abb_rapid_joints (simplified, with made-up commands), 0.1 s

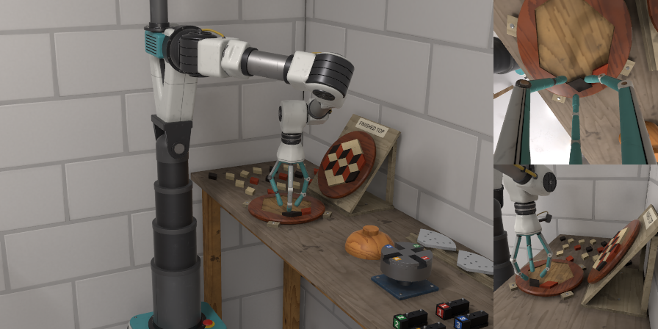R joints 89 60 -122 126 -112 62 -53, 306 -207 851, 0 3 -100, 56 -83 -3, 43, tips 0 -28 200, 24 14 199, -24 14 200. Torso joints 443. Base. Camera -618 -1912 1596, 40 87 -30, 91 -42 0
MoveAbsJ [88.8,60.1,-122.2,125.9,-111.5,62.3,-52.8], v10, fine, tool0;
g_MoveTo 42.7;
Set_thumb [0.0,-27.6,199.6];
Set_index [24.1,13.8,199.4];
Set_middle [-24.0,14.1,199.7];
Set_torso [443.0];
Set_base [0.0,0.0,0.0];

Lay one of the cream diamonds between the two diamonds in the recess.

MoveAbsJ [90.0,64.9,-123.1,125.8,-109.4,57.6,-66.6], v200, fine, tool0;
Set_thumb [0.0,-27.7,199.5];
Set_index [23.5,14.6,199.5];
Set_middle [-23.6,14.0,199.6];
Set_base [-0.1,0.1,0.0];
